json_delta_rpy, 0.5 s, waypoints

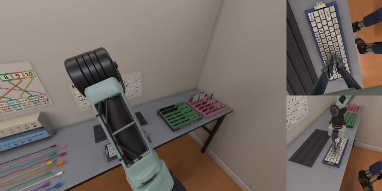R 425 -46 45, 0 0 -100, -99 16 0, 9. Camera -7 85 716, 68 -47 -56, -57 -82 0

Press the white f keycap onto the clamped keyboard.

{"arm": {"position": {"x": -0.3, "y": -0.1, "z": -11.8}, "rotation": {"roll": 0.0, "pitch": 0.1, "yaw": 0.0}, "grip": 0.06}}
